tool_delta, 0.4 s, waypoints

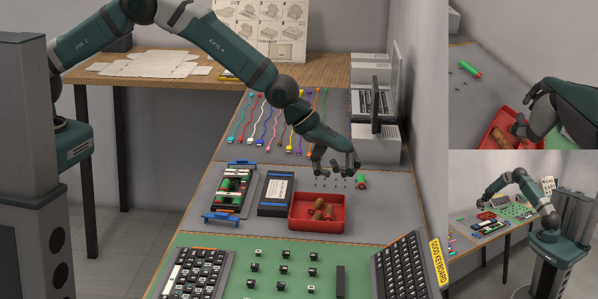R 249 603 1439, 6 100 0, 96 -5 -26, 11, tips 17 28 106, 18 66 107, 7 43 74. Base. Camera 681, 0 35 94, 100 0 0

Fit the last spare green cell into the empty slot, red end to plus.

R638543517507507489499t500500500i500499500m500500500 B500500500
